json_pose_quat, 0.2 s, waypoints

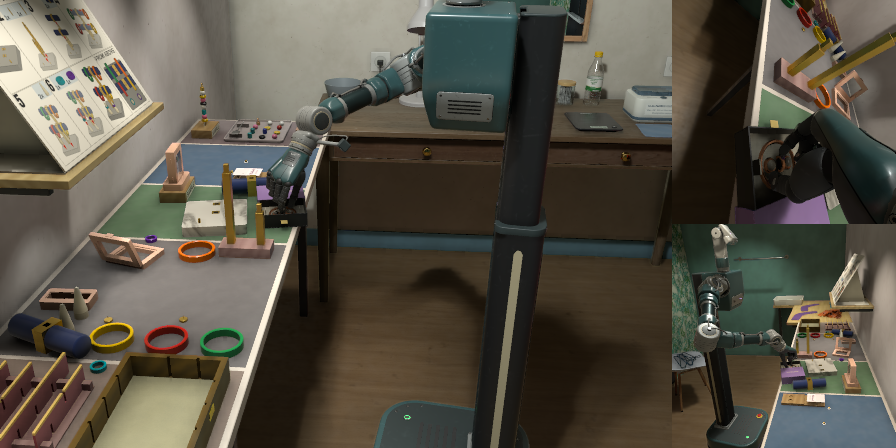R 451 -118 36, 17 -5 -98, 27 96 0, 12, tips 15 28 124, 15 66 125, 6 44 74, -10 40 66, -21 39 59. Base. Camera -13 1354 707, 20 -88 -42, -97 -22 0
{"arm": {"position": [0.451, -0.118, 0.036], "rotation": [0.087, 0.134, 0.987, -0.013], "gripper": 0.012, "thumb": [0.015, 0.028, 0.124], "index": [0.015, 0.066, 0.125], "middle": [0.006, 0.044, 0.074], "ring": [-0.010, 0.040, 0.066], "little": [-0.021, 0.039, 0.059]}, "base": [0.000, 0.000, 0.000]}

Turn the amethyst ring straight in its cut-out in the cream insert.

{"arm": {"position": [0.452, -0.120, 0.037], "rotation": [0.089, 0.130, 0.987, -0.013], "index": [0.015, 0.067, 0.125]}, "base": [0.001, -0.001, 0.001]}
